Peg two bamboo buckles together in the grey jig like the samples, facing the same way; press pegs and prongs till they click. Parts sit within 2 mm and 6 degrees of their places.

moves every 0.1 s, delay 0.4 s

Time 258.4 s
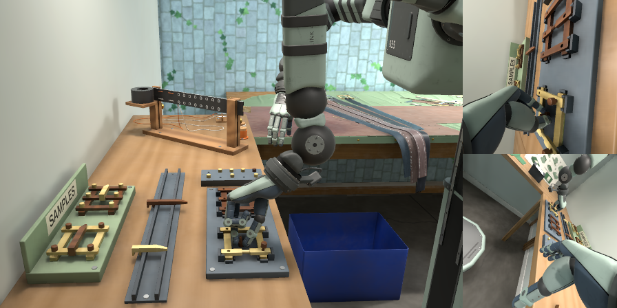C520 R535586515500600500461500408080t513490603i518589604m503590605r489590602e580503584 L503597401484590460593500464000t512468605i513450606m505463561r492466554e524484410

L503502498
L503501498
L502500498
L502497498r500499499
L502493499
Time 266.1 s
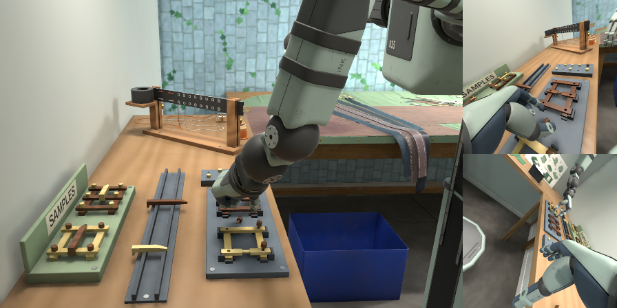C520 R535586514500600500461500408080t513490603i518589604m503590605r489590602e580503585 L504589420529585544583501444016t512481604i513441606m505463562r492466555e532488371

hold
Li500499500
Lt500506501i499493501
Lt500516502i499482501
Lt500525500i500475499
Lt500524497i501478497
hold
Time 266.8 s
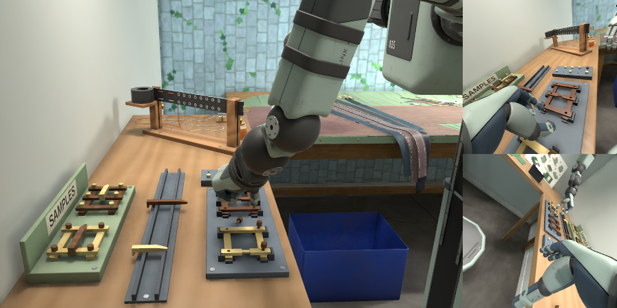C520 R535586514500600500461500408080t513490603i518589604m503590605r489590602e580503585 L504587420529585543583501444016t513480604i513440606m505463562r492466555e533486371

hold
hold
hold
hold
hold
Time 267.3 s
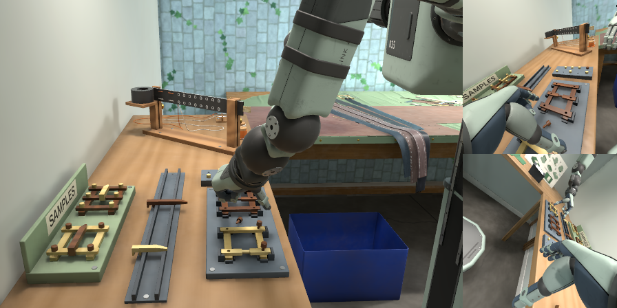C520 R535586514500600500461500408080t513490603i518589604m503590605r489590602e580503585 L504587420529585543583501444059t512509603i513412604m505463562r492466555e533486371

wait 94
Lt500495501i500501500
L501499500499500500500t501490499i500504501
L501499500498500501500t500487495i499507501
L501500500494499503500t500487489i500508495
L502500501490498506500t500489489i500508491
L502500502487498507500t500489492i500507488
L502500502485498508500t501489496i500506489
L501500502485498508500t501491498i500507493
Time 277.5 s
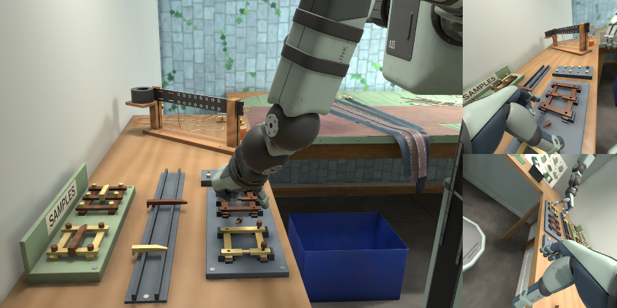C520 R535586514500600500461500408080t513490603i518589604m503590605r489590602e580503585 L504587420529586542583500444048t513501602i513418606m505463562r492466555e533485371

L501501502485497508500t501491500i501509497
L501501502485497508500t501491500i501510499
L501501501484498509500t501494500i501510500
L502500502485498509500i501505500
L502501502485498508500t500498500i500505500
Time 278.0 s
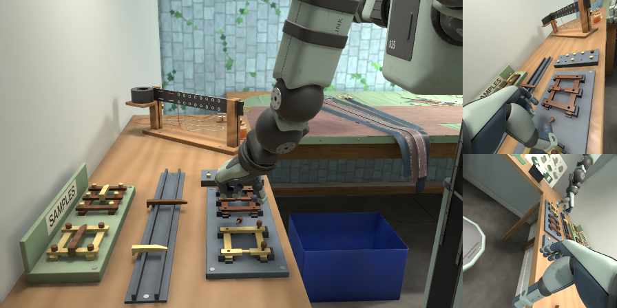C520 R535586514500600500461500408080t513490603i518589604m503590605r489590602e580503585 L504588420515596522585499447024t513484591i513432592m505463562r492466555e532477380

L501501502485498508500t500503500
L501501502485498508500t500501500i500503500
L501502502485497508500t500503500i500501500
L501503502485497508500t500498499i501503499m500500498r500500499
L502505501485498508500t500499500i500501500m499500500r500500501
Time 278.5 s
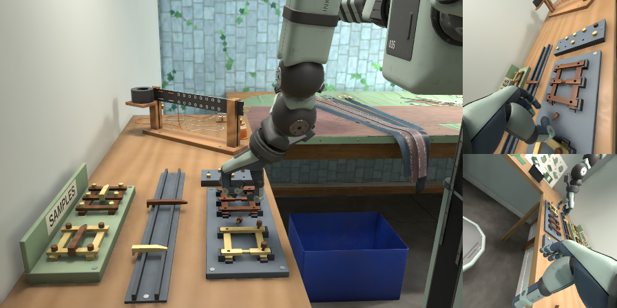C520 R535586514500600500461500408080t513490603i518589604m503590605r489590602e580503585 L504588421500600495588498452009t515475591i514443592m505463562r492466555e529472396

L502509501486498508500t500498499i500502499m499500500r499500500
L500513500488498507500t500501500i500499500m500500501r500500501
L500515500491498506500t500499500
L501514499494498504500
L501511499
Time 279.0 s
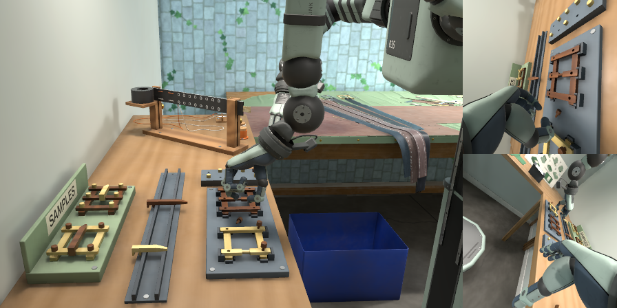C520 R535586515500600500461500408080t513490603i518589604m503590605r489590602e580503585 L503590421486594468590498456008t515476590i515447591m505463561r492466555e529474422

L501506498
hold
hold
hold
hold
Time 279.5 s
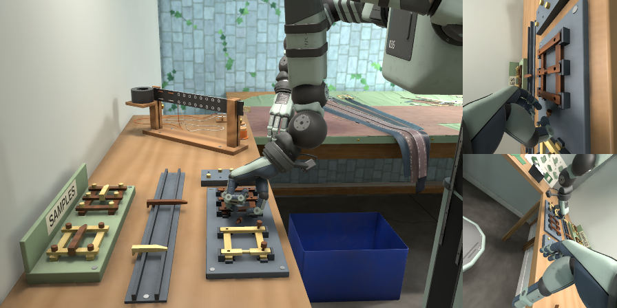C520 R535586515500600500461500408080t513490603i518589604m503590605r489590602e580503584 L503597421479586454591500459008t515475590i515446591m505463562r492466556e529488436

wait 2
L500500499
L499501498
L499503497499500500500
L500505498
L500506499
L500505499
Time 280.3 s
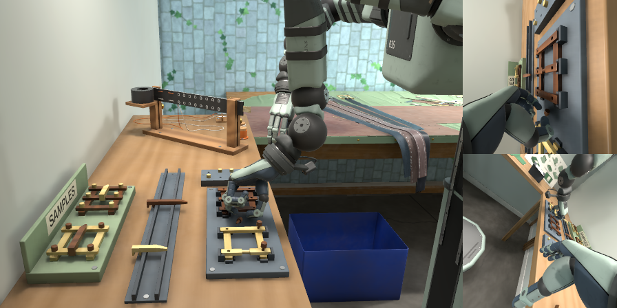C520 R535586514500600500461500408080t513490603i518589604m503590605r489590602e580503584 L502597421479586454591500459007t515475590i515446591m505463562r492466556e529489436

L501504499
hold
L501501499
Li500501500
L501501499t500498500i500502500m500500498r500500498
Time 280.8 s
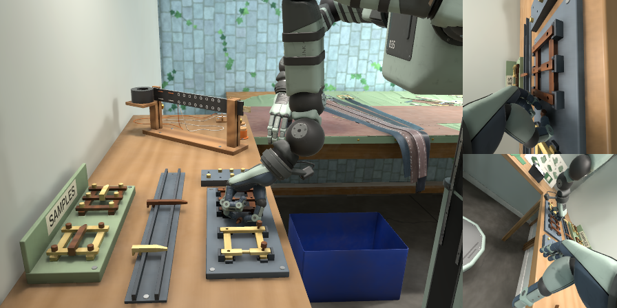C520 R535586514500600500461500408080t513490603i518589604m503590605r489590602e580503584 L502600421479586453591500459007t515475590i515446591m505463562r492466556e528491436

Lt500498499m500500497
Li500502499r500500497
Lt500498499m500500497
L502501499500501500500i500502500r500500498
L502500499500502499500m500500497r500500498
L501499499500499500500
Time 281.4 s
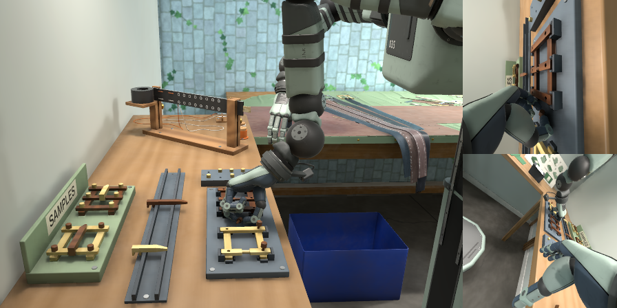C520 R535586514500600500461500408080t513490603i518589604m503590605r489590602e580503584 L501600421479586453591500459005t514473590i515447591m505463560r492466554e528492436

Lt500499500r500499498
Lt500498500i500501500
Li500501500
Li500502500r500499499
L501500499500501500500i500501500
L501500499500502499500m500500501r500500501
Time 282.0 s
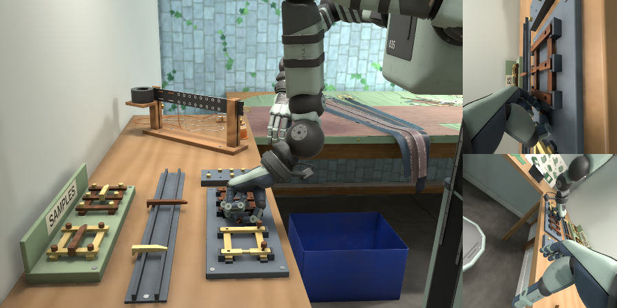C520 R535586514500600500461500408080t513490603i518589604m503590605r489590602e580503584 L501600420479586453591500459003t514471589i515449590m505463556r492466551e528492436

L501500499500502499500i500501500
hold
hold
hold
hold
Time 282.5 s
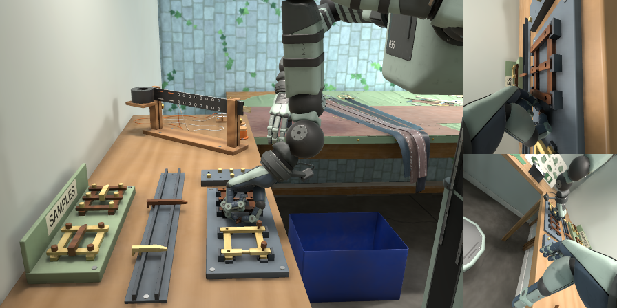C520 R535586514500600500461500408080t513490603i518589604m503590605r489590602e580503584 L501600420479586453591500458001t514470589i515450591m505463556r492465549e528491436

L502498499
L502494499
L501488499
L500483499t500499500
L500479499
L501479500
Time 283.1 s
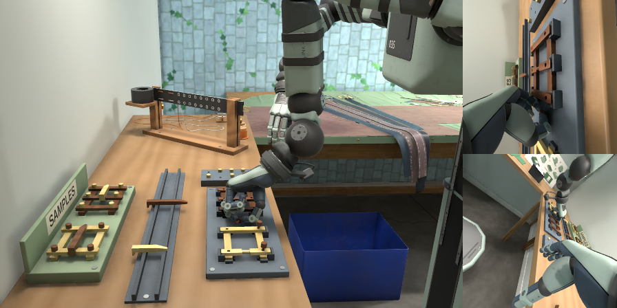C520 R535586514500600500461500408080t513490603i518589604m503590605r489590602e580503584 L502600420479586454590499457001t514470589i515450591m505464557r492465551e528491435

L501480502502499500500i500502500
L501484505505498500500
L501489511509496500500
L502494516513494499500t500498500
L502496519516493499500
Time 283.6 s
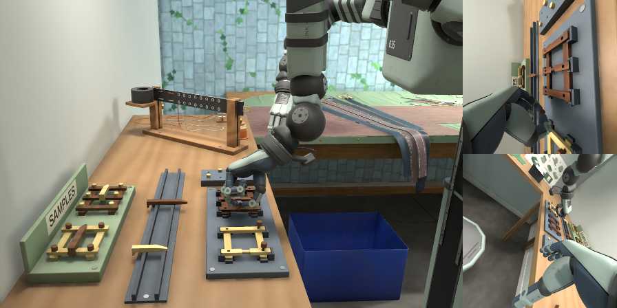C520 R535586514500600500461500408080t513490603i518589604m503590605r489590602e580503584 L501591421479586454590499457000t514470589i515450591m505464557r492465551e531482435

L502498520517493499500t501498500
L502498520517493499500
L502499520517493499500i501502499
L503499520517493499500t500498499
L503499521517493499500
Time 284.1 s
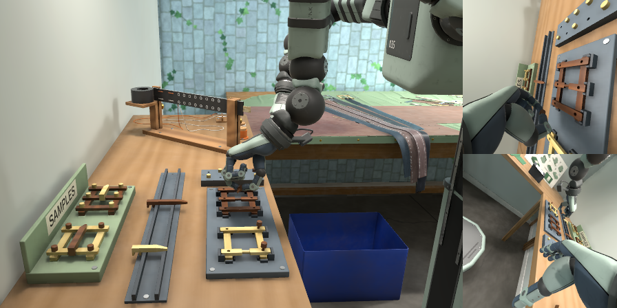C520 R535586514500600500461500408080t513490603i518589604m503590605r489590602e580503584 L502587428483593469594505465000t514470590i515451592m505464557r492465551e532474431

L503499520517493500500
L502499520517492500500
L503500520517492499500
L503500521517493499500
L503500520517493499500
